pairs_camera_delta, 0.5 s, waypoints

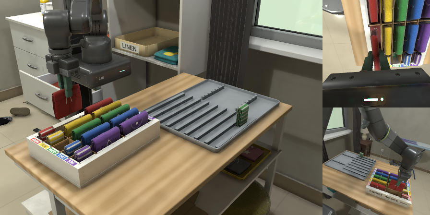R -309 -50 1075, -1 89 45, 78 29 -55, 15. Base. Camera 638, 1 -89 -45

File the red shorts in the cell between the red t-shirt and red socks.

position x=-1 y=+77 z=+38 grip=-5 | base forward=+0 left=+0 turn_left=+0.0
